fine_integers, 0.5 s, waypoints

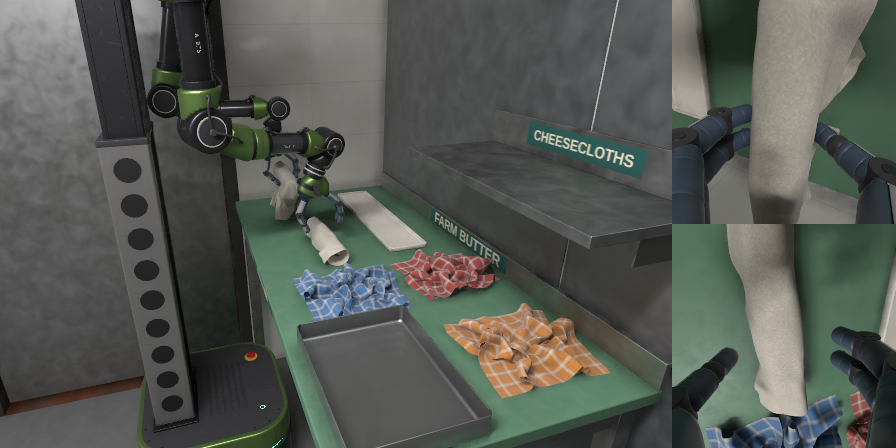R 373 -126 882, 22 0 -97, 97 1 22, 81, tips 0 -50 145, 12 49 147, -12 49 147. L 334 187 933, 35 0 -94, -94 -1 -35, 48, tips 0 32 145, 12 -33 147, -12 -33 147. Base. Camera 36 -1312 1393, 28 88 -39, 95 -31 -1
37311,-12617,88150,20933,21109,2406,8129,0,-4963,14519,1152,4875,14659,-1152,4877,14673,33362,18742,93349,-20337,20213,-3623,4814,0,3215,14486,1151,-3310,14683,-1152,-3308,14655,0,0,0

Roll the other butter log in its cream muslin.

37325,-12632,88137,20937,21111,2405,8206,0,-4916,14517,1151,4877,14656,-1152,4933,14670,36692,18931,89697,-20727,20579,-3086,3330,0,1184,13919,1151,-1611,14284,-1152,-1662,14290,13,1,0
